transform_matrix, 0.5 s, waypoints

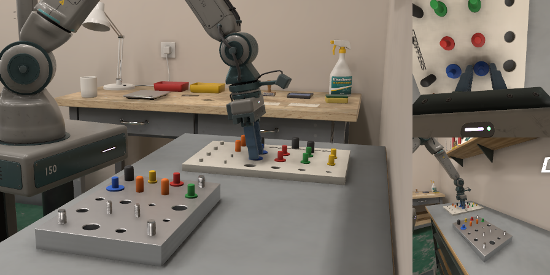R 531 181 33, 18 3 -98, 15 -99 0, 31. Camera 941 -878 315, -44 87 -22, 89 45 0
matrix: 0.973 0.147 0.179 0.531 0.145 -0.989 0.029 0.181 0.181 -0.002 -0.983 0.033; gripper: 0.031

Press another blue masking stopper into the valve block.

matrix: 0.973 0.147 0.179 0.531 0.144 -0.989 0.029 0.181 0.182 -0.002 -0.983 0.046; gripper: 0.000
